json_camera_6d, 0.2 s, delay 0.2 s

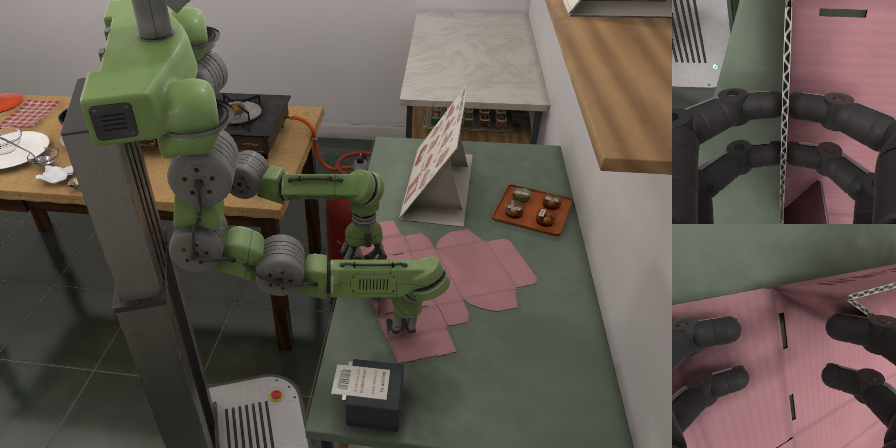R 141 211 1476, -20 39 90, -11 -92 37, 49, tips 18 -32 130, 18 33 131, -18 33 131, -18 -32 130. L 72 113 1595, 1 80 60, 98 -13 16, 0, tips 18 7 130, 18 -6 130, -18 -6 131, -18 8 131. Base. Camera 1098, -4 -79 -61
{"right": {"position": [0.141, 0.211, 1.476], "rotation": [-0.973, 0.028, -0.228, -0.113, -0.922, 0.371], "gripper": 0.049, "thumb": [0.018, -0.032, 0.130], "index": [0.018, 0.033, 0.131], "middle": [-0.018, 0.033, 0.131], "ring": [-0.018, -0.032, 0.130]}, "left": {"position": [0.072, 0.113, 1.595], "rotation": [-0.209, -0.583, 0.785, 0.978, -0.133, 0.161], "gripper": 0.000, "thumb": [0.018, 0.007, 0.130], "index": [0.018, -0.006, 0.130], "middle": [-0.018, -0.006, 0.131], "ring": [-0.018, 0.008, 0.131]}, "base": [0.000, 0.000, 0.000]}

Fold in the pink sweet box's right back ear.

{"right": {"position": [0.226, 0.222, 1.440], "rotation": [-0.979, 0.132, -0.158, -0.177, -0.933, 0.313], "gripper": 0.049, "thumb": [0.018, -0.032, 0.130], "index": [0.018, 0.032, 0.130], "middle": [-0.018, 0.032, 0.130], "ring": [-0.018, -0.032, 0.131]}, "left": {"position": [0.071, 0.116, 1.598], "rotation": [-0.208, -0.585, 0.784, 0.978, -0.130, 0.162], "gripper": 0.000, "thumb": [0.018, -0.007, 0.119], "index": [0.018, 0.018, 0.112], "middle": [-0.018, 0.018, 0.113], "ring": [-0.018, -0.018, 0.110]}, "base": [0.000, 0.000, 0.000]}
